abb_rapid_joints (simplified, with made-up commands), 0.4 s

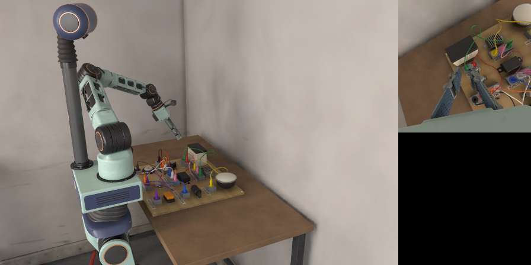R joints -100 59 -64 94 32 43 51, 439 421 178, 49 -13 -86, -26 -97 0, 22. Torso joints 452. Base. Camera -200 -1309 873, 38 86 -35, 91 -41 -1
MoveAbsJ [-99.8,59.3,-63.8,94.0,32.4,42.8,50.6], v10, fine, tool0;
g_MoveTo 21.8;
Set_torso [451.7];
Set_base [0.0,0.0,0.0];

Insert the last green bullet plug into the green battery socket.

MoveAbsJ [-88.5,52.1,-57.6,86.9,34.6,55.1,42.7], v150, fine, tool0;
Set_base [-0.1,0.0,0.0];
